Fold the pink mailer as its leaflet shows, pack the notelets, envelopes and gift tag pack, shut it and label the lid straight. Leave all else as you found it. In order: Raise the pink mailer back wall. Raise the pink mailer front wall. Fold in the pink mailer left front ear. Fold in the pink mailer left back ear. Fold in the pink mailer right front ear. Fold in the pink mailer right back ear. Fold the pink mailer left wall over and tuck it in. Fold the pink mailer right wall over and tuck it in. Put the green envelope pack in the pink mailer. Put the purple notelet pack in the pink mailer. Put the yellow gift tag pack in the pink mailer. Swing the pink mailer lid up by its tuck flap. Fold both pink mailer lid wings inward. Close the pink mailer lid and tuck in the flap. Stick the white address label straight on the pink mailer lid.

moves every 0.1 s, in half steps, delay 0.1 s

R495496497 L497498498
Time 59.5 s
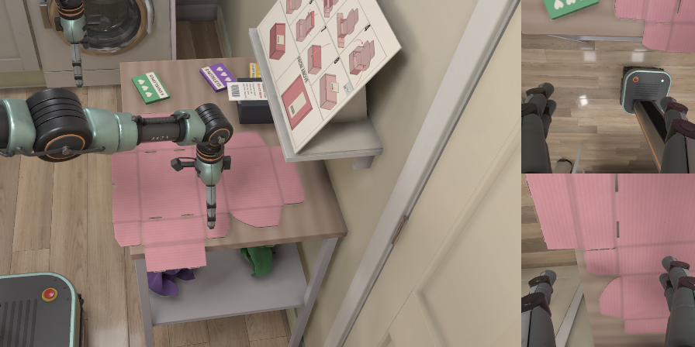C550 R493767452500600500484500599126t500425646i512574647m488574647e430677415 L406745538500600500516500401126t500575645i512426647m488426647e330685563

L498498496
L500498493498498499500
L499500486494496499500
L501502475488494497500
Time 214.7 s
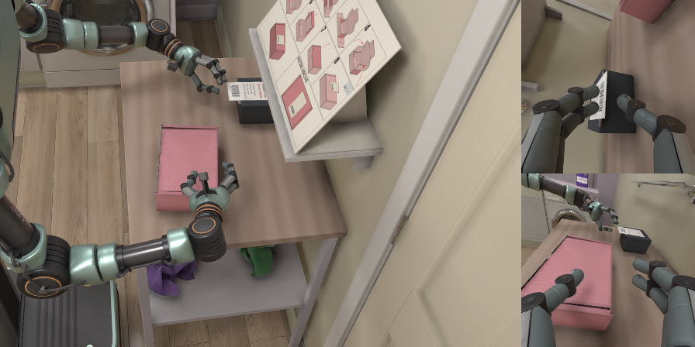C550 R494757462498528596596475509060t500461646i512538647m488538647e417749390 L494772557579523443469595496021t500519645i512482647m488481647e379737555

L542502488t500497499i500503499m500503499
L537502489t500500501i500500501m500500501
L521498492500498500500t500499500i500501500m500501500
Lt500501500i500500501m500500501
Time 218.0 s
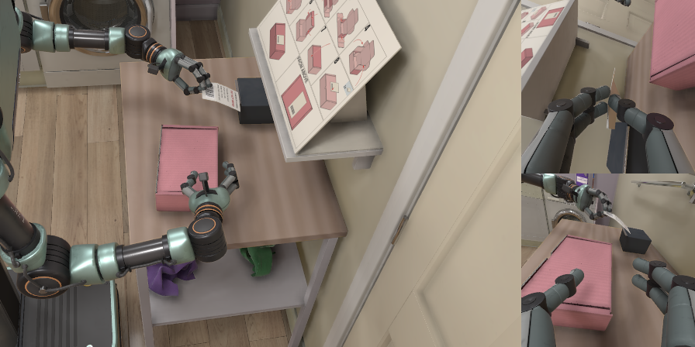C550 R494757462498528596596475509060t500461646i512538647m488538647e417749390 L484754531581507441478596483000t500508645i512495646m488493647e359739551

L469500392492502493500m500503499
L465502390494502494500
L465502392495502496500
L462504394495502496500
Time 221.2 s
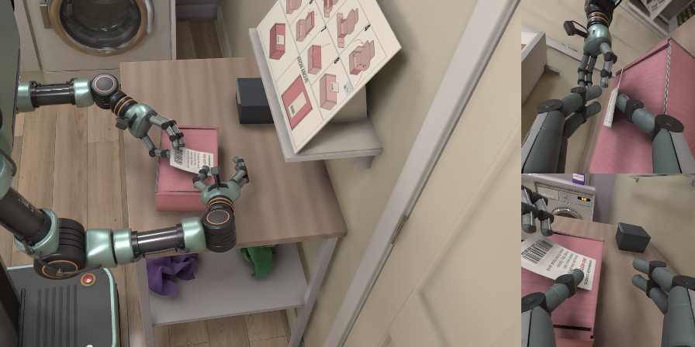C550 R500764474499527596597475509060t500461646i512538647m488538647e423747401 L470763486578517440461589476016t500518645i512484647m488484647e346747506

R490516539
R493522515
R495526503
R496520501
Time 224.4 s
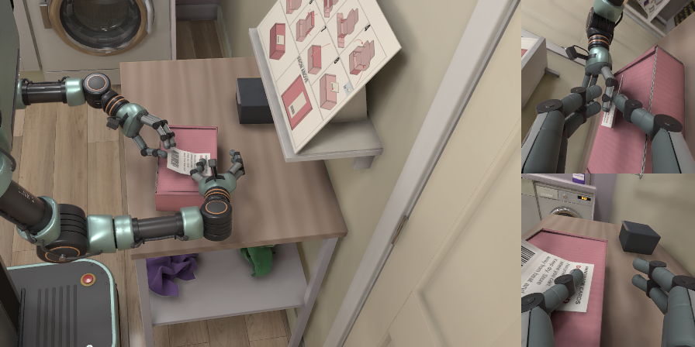C550 R498770484498527596597476509061t500460645i512538647m488538647e422746408 L464763485578517439462589476015t500516645i512484647m488484647e341745506

R499492497501498498500t500508500i500493500m500494500 L463478530t500513501i500488500m500488500
R499478497504496499500t500504500i500497500m500497500 L464460560t500521500i500480500m500480499
R486478504508492501500t500506499i500496499m500495499 L475452574500504500500t500525500i500474500m500474500
R464490507510490501500t500505499i500495499m500495499 L488452572498510499500t500527499i500472499m500472499
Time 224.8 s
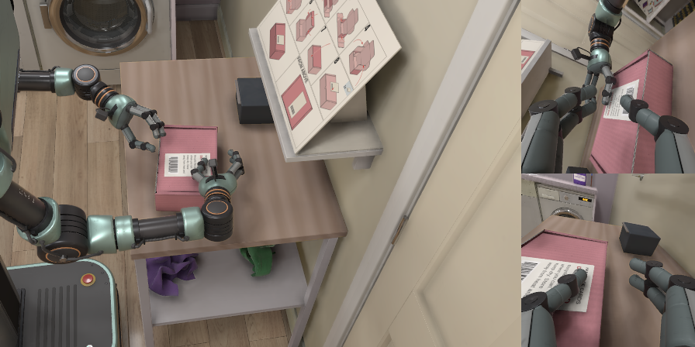C550 R498768483497526597597476510051t500466645i512534647m488534647e423746408 L457759491578518439461589477035t500527646i512475647m488475647e333741520

R451500510512488502500t500504500i500495500m500495500 L495454568498514499500t500524499i500475499m500475499
R448502506514488502500t500503501i500496501m500496501 L500458565500520500500m500484499
R448502506513488504500t500501501i500500501m500499501 L505460563500526500500t500508500
R441504507515488505500t500505499i500497499m500496499 L507464550501524498500i500497500
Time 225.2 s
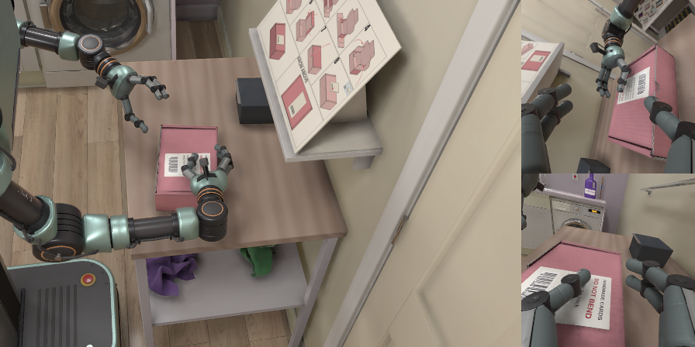C550 R489767485489518598596476515042t500470645i512529646m488529646e419747408 L455750506571518432459589480094t500556645i512445647m488445647e336726556

R436504509518490504500t500501500i500498500m500499500 L503480524
R446512506518492504500t500504499i500496499m500496499
R470520501516494503500t500499501i500500501m500501501
R492522498512496502500 L497498497
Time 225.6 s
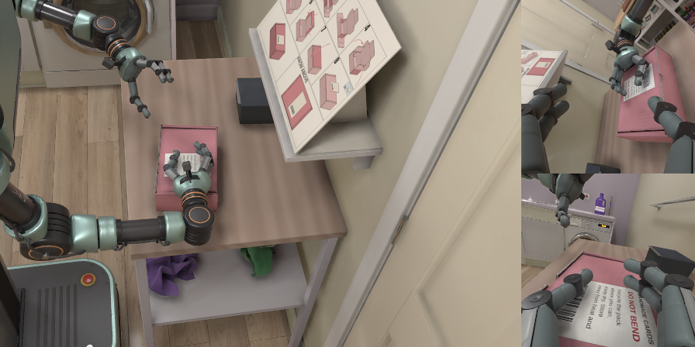C550 R477769488482506598595477519037t500473645i512527646m488527646e413749409 L456746513563518424457589485100t500559646i512442646m488443646e343716568

hold
R501510496
R499492491506498502500
R494484479504498499500
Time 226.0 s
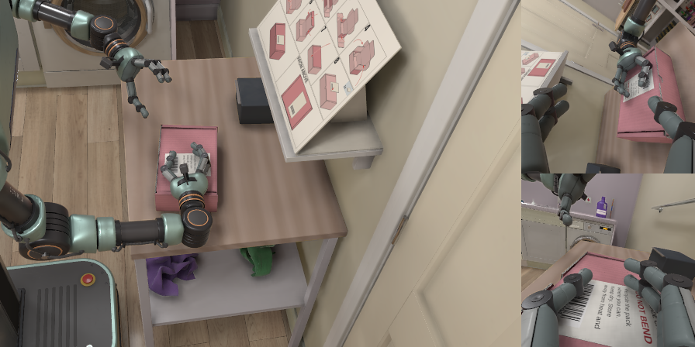C550 R476770488481505598595477520039t500472645i512528647m488527647e413748409 L455746513563517425458589485100t500559646i512442646m488443646e342717568

R489486463499500497500
R485500462492502498500
R488518477489502496500
R497520495489502496500
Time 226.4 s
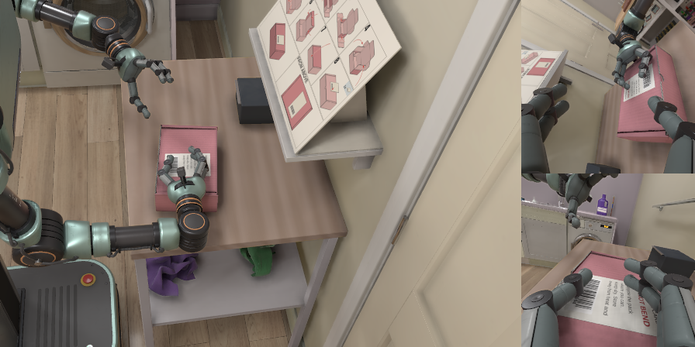C550 R475769482481508598595478520039t500472645i512528647m488527647e409750406 L456746513563517425457589485100t500559646i512442646m488443646e342716568

R502510501488502498500
R501492498486504498500
R499474491487504496500
R502472480489502496500
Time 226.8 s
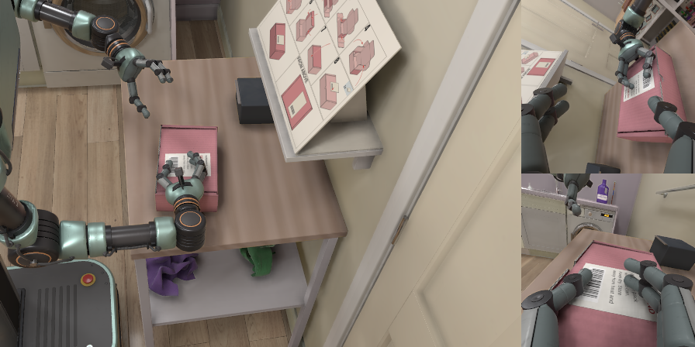C550 R474771482483518597595478521039t500472646i512528647m488527647e408750406 L456746513563517425457589485100t500559646i512442646m488443646e342717568

R511484464492500498500
R514504462496500499500
R509520478
R500522494
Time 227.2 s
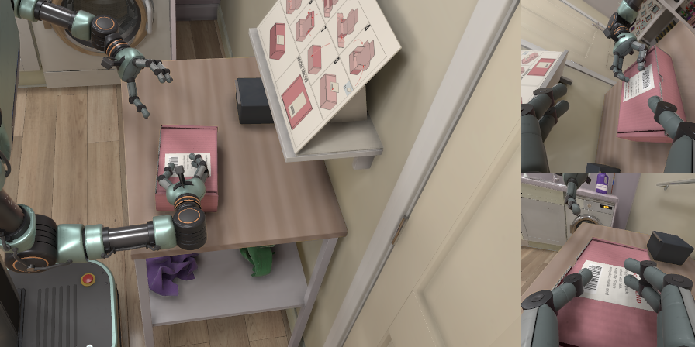C550 R476769476485524596595477521039t500472646i512528647m488527647e408751403 L456746513563517425457589485100t500559646i512442646m488443646e342717568

hold
R496484492t500492500i500508500m500508500
R495448477t500481500i500516500m500516500
R492430453t500475500i500524500m500523500
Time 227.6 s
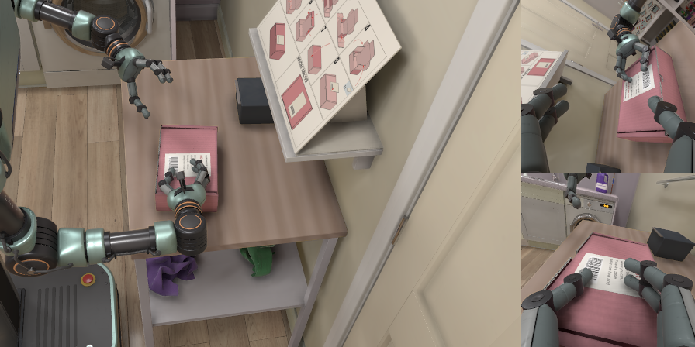C550 R477770475485524596595477521041t500471646i512529647m488529647e408751401 L456746513563517425457589485100t500559646i512442646m488443646e342717568

R487438429t500474499i500527499m500527499
R484452411t500480499i500522499m500522499
R483458407t500487500
R482460406
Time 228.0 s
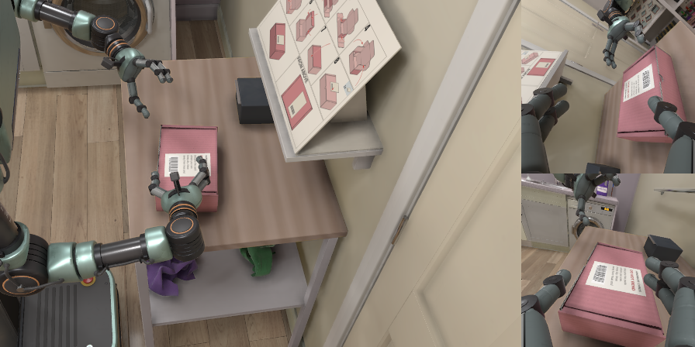C550 R474758462485525596595477521098t500442645i512557647m488557647e406751389 L456746513563517425457589485100t500559646i512442646m488443646e342717568

R480466405
R482476425
R489486461t500501500
hold
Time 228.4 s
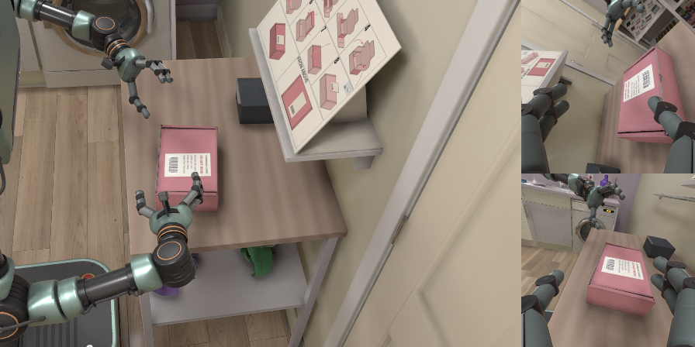C550 R471751443485525596595477521110t500435646i512563647m488562646e404747365 L456746513563517425457589485100t500559646i512442646m488443646e342717568

hold
hold
hold
hold
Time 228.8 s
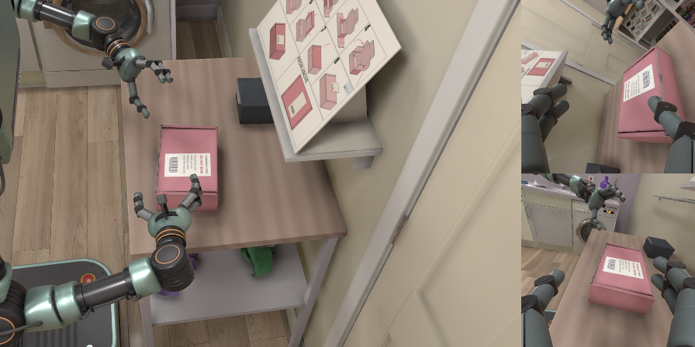C550 R471751443485524596595477521109t500436646i512563647m488562646e404746364 L456746513563517425457589485100t500559646i512442646m488443646e342717568

L497498495
L497498497
hold
hold
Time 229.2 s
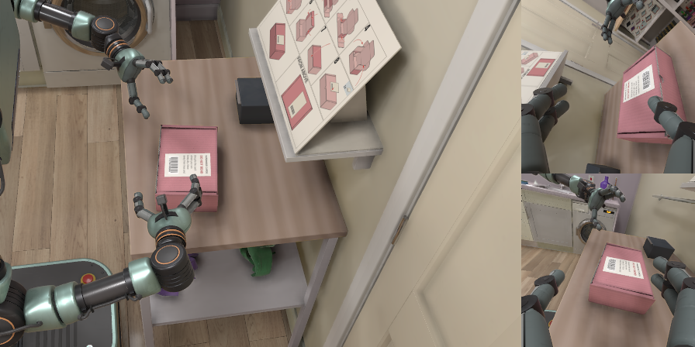C550 R471751442485524596595477521109t500436646i512563647m488562646e404746364 L456746512563517425457589485100t500559646i512442646m488443646e342717568

hold
L504498489498506514500t500489500i500509500m500509500
L509498480495512530500t500486500i500512500m500513500
L515502478493512536500i500512500m500513500
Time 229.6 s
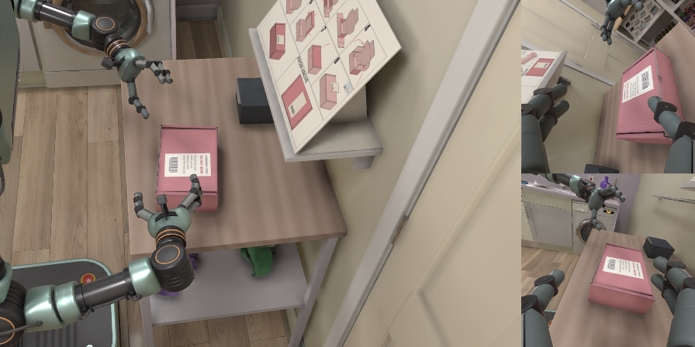C550 R471751443485524596595477521109t500436646i512563647m488562646e404746364 L456746512561519423454587485096t500557646i512444647m488444646e343718568

L518508476494512538500i500512500m500513500
L521512473494514538500i500512500m500512500
L524514472494514538500t500497500i500512500m500512500
L526518471494512538500t500494500i500505500m500505500
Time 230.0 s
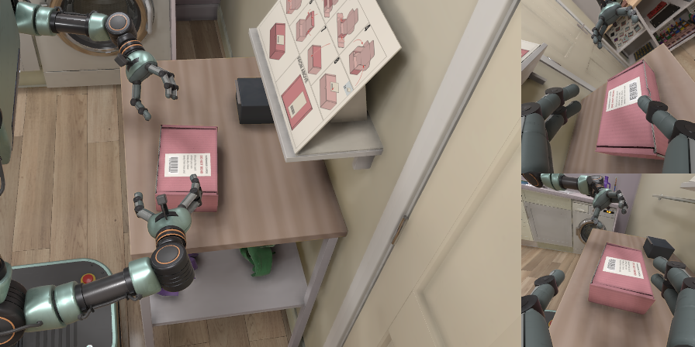C550 R471751443485524596595477521109t500436646i512563647m488562646e404746364 L460748507547530417431571487069t500546646i512459647m488460646e353732559

L529522469495512536500t500491500i500505500m500504500
L532528466493514536500t500497500i500501500m500501500
L532532464492514537500t500498500i500505500m500505500
L535538463494514538500t500497500i500502500m500501500
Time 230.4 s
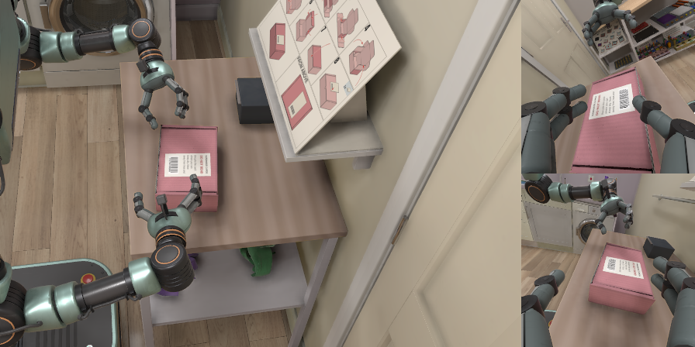C550 R471751443485524596595477521109t500436646i512563647m488562646e404746364 L466753500530536412414550491056t500539646i512466647m488467646e370744543

L537544463495514536500t500495500m500501500
L539556464494512532500t500495500
L536564467496510526500t500498500i500502500m500502500
L521558479499506516500t500495499i500505499m500504499
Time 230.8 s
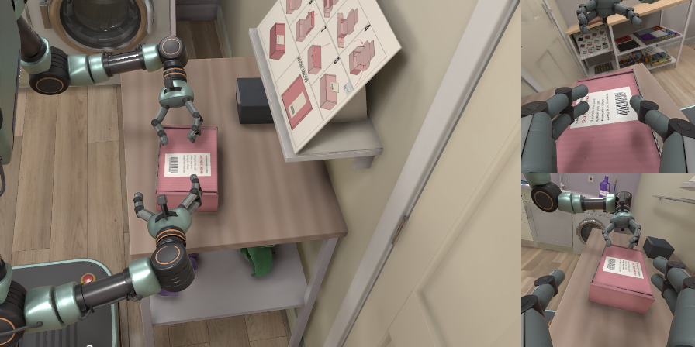C550 R471751442485524596595477521109t500436646i512563647m488562646e404746364 L473763492512536408404526498050t500535646i512468647m488468647e389748529

L504540493t500499500i500501500m500499500
L496520501t500499500i500499500m500498500
hold
L497506501t500502500
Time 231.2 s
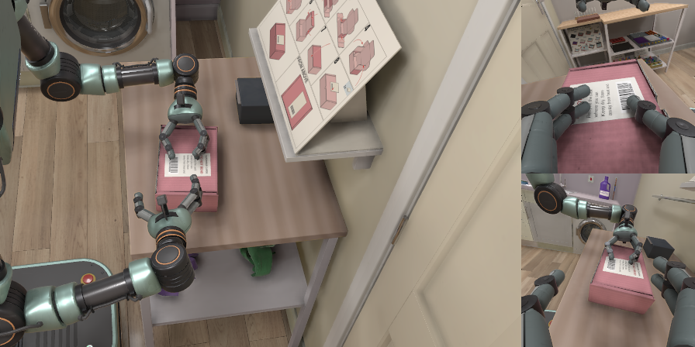C550 R471751442485524596595477521109t500436646i512563647m488562646e404746364 L476771489506536407402519501045t500532645i512470646m488469646e395747525

L499506502
Lt500503500
Lt500503501m500499501
Lt500503501
Lt500504501m500498501
R499500502
hold
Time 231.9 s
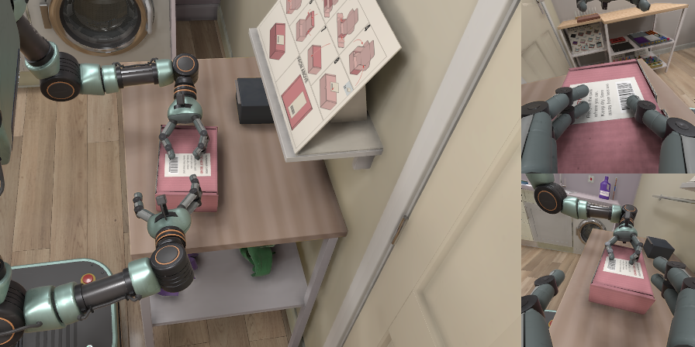C550 R471751442485524596595477521109t500436646i512563647m488562646e404746364 L476771489507536407402519500046t500532645i512469646m488469647e395747525

Lt500504501
R500498500 Lm500498500
Lt500505501
Lm500498500
L495486509t500514500i500492500m500490500
L493450521t500525499i500483500m500484500
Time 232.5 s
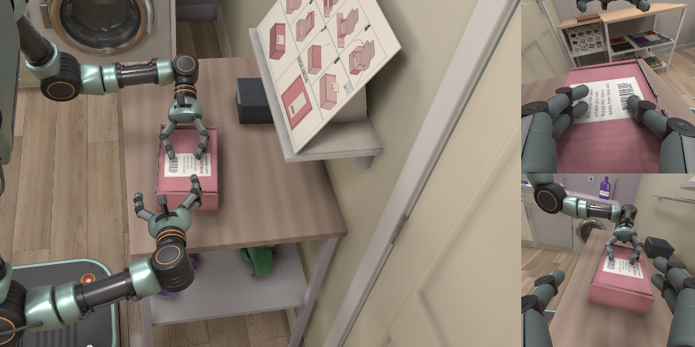C550 R471751442485524596595477521109t500436646i512563647m488562646e404747364 L476771489506536407402519500047t500532645i512469646m488467647e395747525

L488426544t500528499i500476500m500478500
L481434572t500521500i500475500m500477500
L476452589
L476456597t500504500m500491499
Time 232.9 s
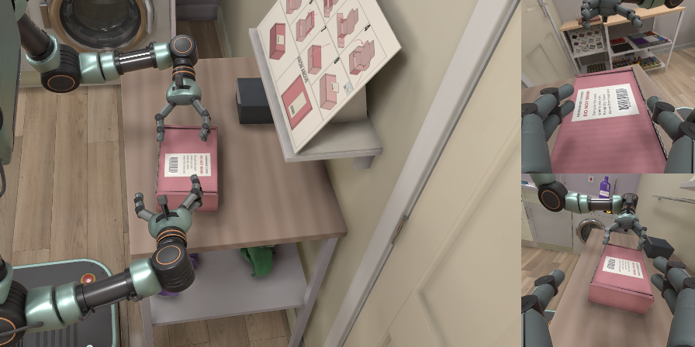C550 R471751442485524596595477521109t500436646i512563647m488562646e404747364 L474760498507537407402519500097t500561645i512446647m488446647e393745533

L477460598
L477464598t500499500
L477468600
L475474599
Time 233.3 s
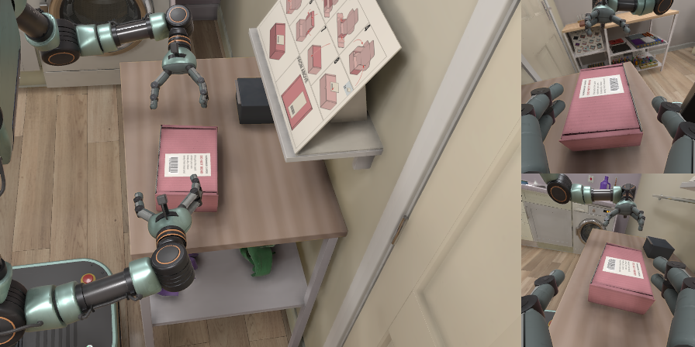C550 R471751443485524596595477521109t500436646i512563647m488562646e404747364 L470752519507537407402519500110t500564646i512438647m488437647e389738551

L479482579
L490492537
L498496508
hold
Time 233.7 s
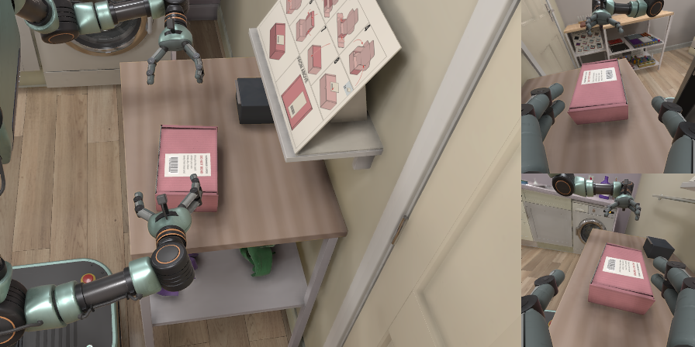C550 R471751443485524596595477521109t500436646i512563647m488562646e404746364 L466749535507537407402519500109t500564646i512438647m488437646e388732560

hold
hold
hold
R496498499
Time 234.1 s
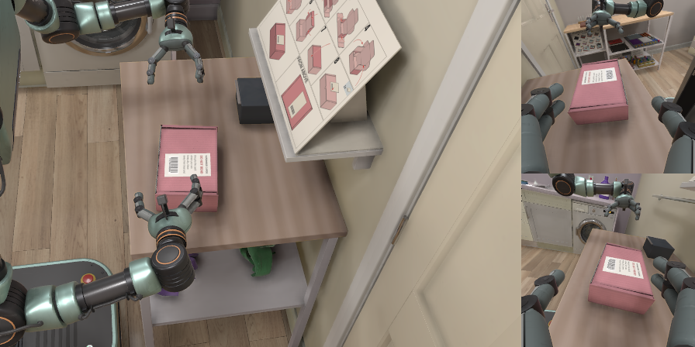C550 R471751443485524596595477521109t500436646i512563647m488562646e404747364 L466748534507537407402519500109t500564646i512438647m488437646e388732560

hold
hold
hold
hold
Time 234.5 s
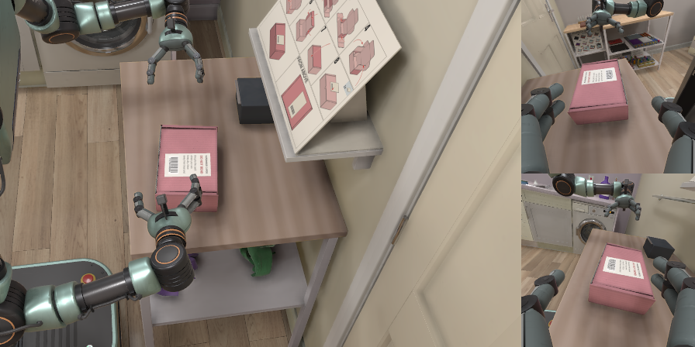C550 R471751443485524596595477521109t500436646i512563647m488562646e404746364 L466748534507537407402519500109t500564646i512438647m488437646e388732560

hold
hold
hold
hold
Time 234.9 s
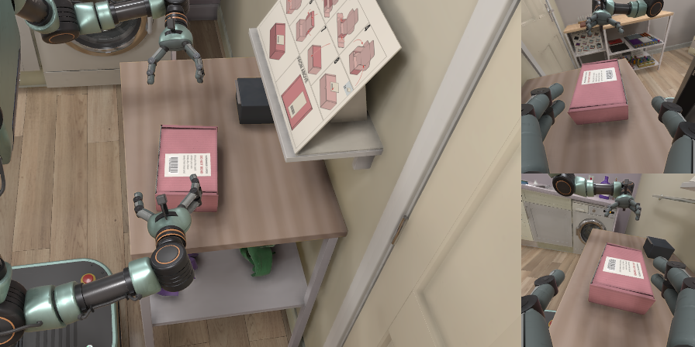C550 R471751443485524596595477521109t500436646i512563647m488562646e404746364 L466749534507537407402519500109t500564646i512438647m488437646e388732560

hold
hold
hold
hold
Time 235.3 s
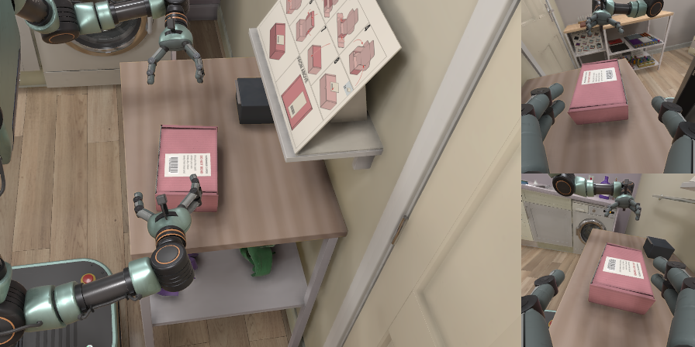C550 R471751443485524596595477521109t500436646i512563647m488562646e404746364 L466749534507537407402519500109t500564646i512438647m488437646e388732560

done
